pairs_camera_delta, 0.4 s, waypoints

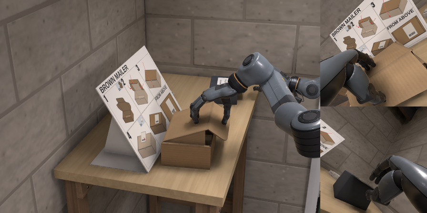R 372 -92 1835, -78 30 54, -45 -88 -16, 24, tips 17 27 123, 25 67 124, 6 68 124, -14 68 121. L 159 36 1460, -10 90 43, 98 16 -10, 72, tips 17 -4 123, 28 -91 125, 6 -94 124, -16 -89 121. Base. Camera 773, -2 -91 -42

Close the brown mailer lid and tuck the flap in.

R: position x=-1 y=+1 z=+1 rotation rx=-0.1 ry=+0.1 rz=-0.1 grip=+1 thumb thumb_x=+0 thumb_y=+0 thumb_z=+0 index index_x=+0 index_y=+0 index_z=+0 middle middle_x=+0 middle_y=+0 middle_z=+0 ring ring_x=+0 ring_y=+0 ring_z=+0 | L: position x=+7 y=+21 z=+8 rotation rx=-1.4 ry=+4.1 rz=-7.9 grip=+1 thumb thumb_x=-1 thumb_y=-1 thumb_z=+1 index index_x=+0 index_y=-1 index_z=+1 middle middle_x=+0 middle_y=+0 middle_z=+1 ring ring_x=+0 ring_y=-2 ring_z=+0 | base forward=+0 left=+0 turn_left=+0.0
